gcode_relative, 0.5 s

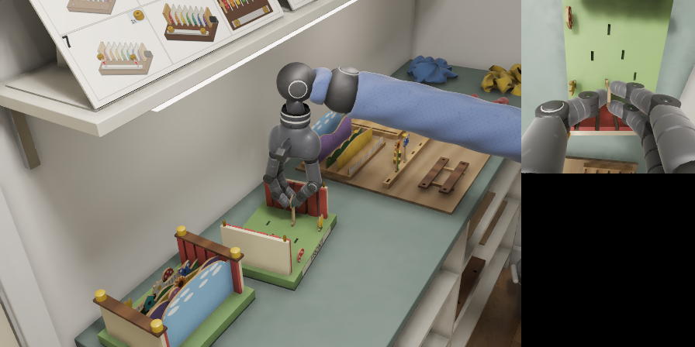R 827 -661 918, 7 -1 -100, 78 -62 6, 0, tips 0 -11 176, 15 11 178, -15 10 178. Base. Camera 1037 319 1595, -12 -84 -52, -98 19 -7

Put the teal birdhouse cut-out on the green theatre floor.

G91 G1 X-0.2 Y0.3 Z-3.7 A0.0 B0.0 C0.0 S0.8
M100 (thumb) 0.0 -11.3 4.0
M100 (index) 0.0 9.5 3.0
M100 (middle) 0.0 9.5 3.0
